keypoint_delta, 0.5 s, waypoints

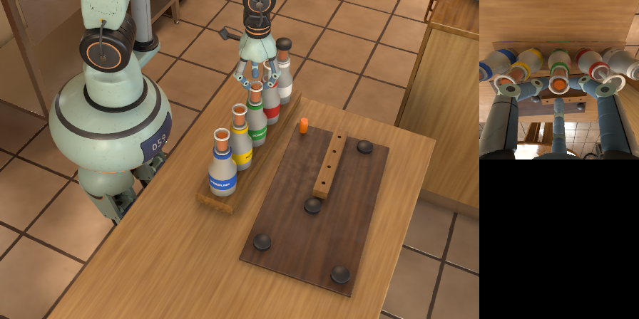R 53 889 1024, 1 100 0, 83 -1 56, 37, tips 0 -27 146, 23 13 146, -23 13 147. Base. Camera 1145, 1 76 65, 100 -1 0

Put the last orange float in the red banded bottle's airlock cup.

R514485506496501498504501502t500500500i500500500m500500500 B500500500
